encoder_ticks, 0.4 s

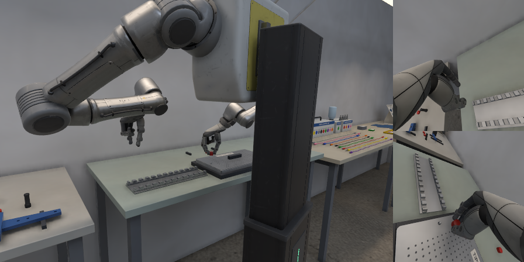R joints -1 75 -61 134 -6 -39 60, 346 -282 941, 0 -1 -100, 86 51 0, 13, tips 16 34 134, 26 62 135, 6 64 136, -11 47 60. L joints 41 43 -80 138 9 -100 96, 452 95 1037, 0 0 -100, -100 -2 0, 20, tips 15 -26 134, 17 -76 136, 7 -47 80, -11 -43 71. Torso joints 920. Base. Camera -341 658 1261, 63 -75 -18, -77 -64 2
2036,2899,1349,3569,1979,1608,2730,13,16,34,134,26,62,135,6,64,136,-11,47,60,2517,2533,1133,3620,2152,909,3141,20,15,-26,134,17,-76,136,7,-47,80,-11,-43,71,920,0,0,2048

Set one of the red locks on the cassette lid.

2014,2837,1328,3565,1936,1566,2718,0,16,53,128,24,55,132,6,51,130,-11,46,61,2517,2533,1133,3619,2152,910,3141,19,14,-25,134,17,-76,135,7,-47,80,-11,-43,70,920,0,0,2048
